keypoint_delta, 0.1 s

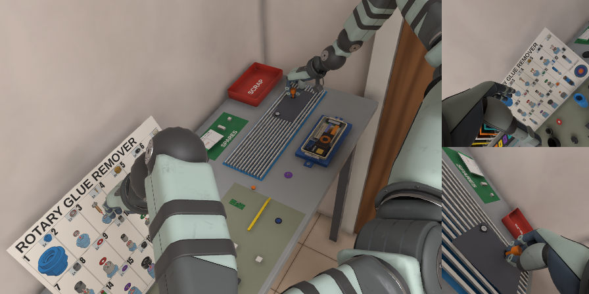R 150 828 1028, -6 99 9, -83 -10 54, 0, tips 13 36 103, 21 50 106, 5 43 104, -8 36 47. L -197 555 391, 0 100 0, 84 0 -54, 81, tips 13 10 103, 18 -89 104, 3 -89 105, -11 -90 102. Base. Camera 879, -8 71 70, 99 11 0

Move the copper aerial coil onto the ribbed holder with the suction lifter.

R506490483503500497496499502t502508497i498493498m500499499r500500500 L500500500 B500500500
